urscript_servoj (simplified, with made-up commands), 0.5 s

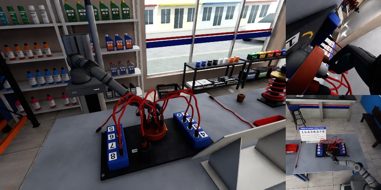R joints -25 85 34 57 -8 -54 -109, 621 431 107, 100 -8 -3, 8 98 20, 10, tips 7 28 103, 13 50 105, 4 51 105. Torso joints 571. Base. Camera 1149 250 531, -86 19 -48, 24 97 -5
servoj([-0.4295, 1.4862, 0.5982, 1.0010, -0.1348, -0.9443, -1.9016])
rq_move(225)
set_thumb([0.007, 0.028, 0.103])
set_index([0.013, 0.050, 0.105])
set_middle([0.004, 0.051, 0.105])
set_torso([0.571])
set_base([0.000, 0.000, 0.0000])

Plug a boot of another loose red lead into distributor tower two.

servoj([-0.4414, 1.4759, 0.5858, 1.0046, -0.0823, -0.8956, -1.9732])
rq_move(255)
set_thumb([0.016, 0.052, 0.093])
set_index([0.016, 0.032, 0.097])
set_middle([0.004, 0.040, 0.101])
set_base([0.000, 0.000, -0.0002])
